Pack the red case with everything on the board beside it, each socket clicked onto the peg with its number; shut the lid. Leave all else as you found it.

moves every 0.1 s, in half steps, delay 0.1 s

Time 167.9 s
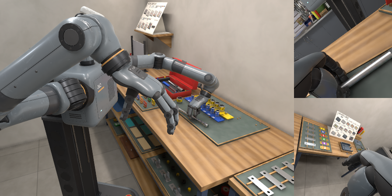C525 R497563357499600500597500475096t517487622i529606623m506607625r482607621e399560357 L565655517499600500585501552010t516465623i525439625m506438624r487460561e514585569

L496428518502490498500r500499497
L488424538502476498500e468454544
L482448560504458500500e452452556
L478474574506444500500r500499498
L476492584506438500500
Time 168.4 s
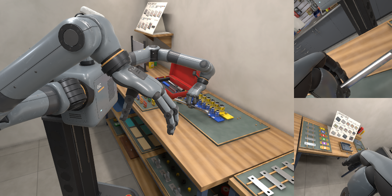C525 R497563356500600500597500475096t517487622i529606623m506607625r482607621e399560357 L562641527500600503571498570010t516465623i525439625m506438624r487459558e508576577

L476496586506438498500
L474500586506438498500
L474498586508436498500
L474498588508436500500
L474498588506438498500
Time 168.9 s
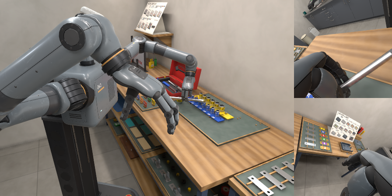C525 R497563357500600500597500475096t517487622i529606623m506607625r482607621e399560357 L556641551499600509519491598010t516465623i525439625m506438624r487458556e486565591

L476498586506438498500
L476496586506438498500
L476498586506438500500
L476498586506438500500
L476498588506438502500
